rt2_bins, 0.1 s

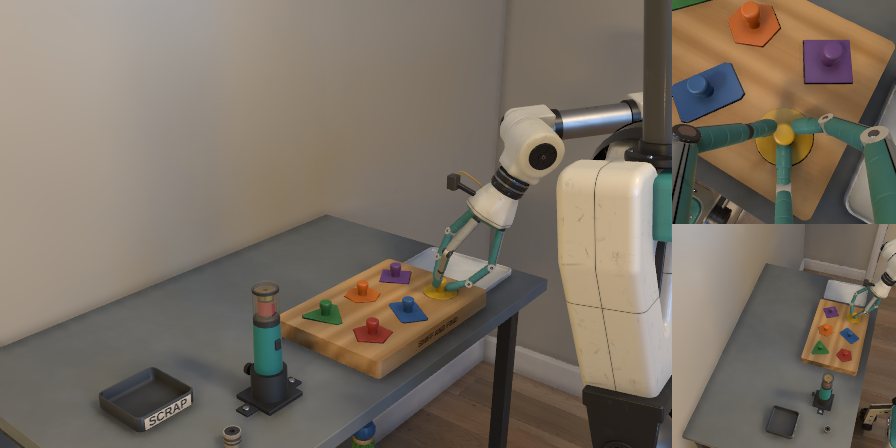R 424 -254 834, 43 22 -87, 0 -97 -24, 15, tips 0 -14 199, 12 7 199, -13 7 198. Base. Camera -184 850 1425, 57 -74 -36, -80 -61 0

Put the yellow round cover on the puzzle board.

0 128 128 128 128 128 128 229 128 120 130 139 135 132 118 134 132 128 128 128
